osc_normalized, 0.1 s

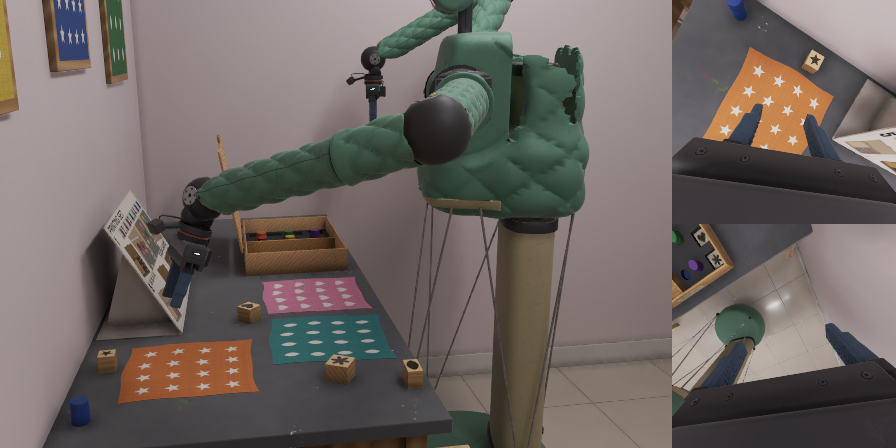R 322 -584 394, 0 0 -100, 0 -100 0, 110. L 677 652 156, 32 20 -93, 52 -85 0, 58. Base. Camera 223 1929 635, 9 -97 -24, -100 -9 -1

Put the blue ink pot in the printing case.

[0.000, 0.000, 0.000, 0.000, 0.000, 0.000, -1.00, 0.043, 0.138, -0.010, 0.007, -0.009, 0.013, -0.15, 0.000, 0.000, 0.000]
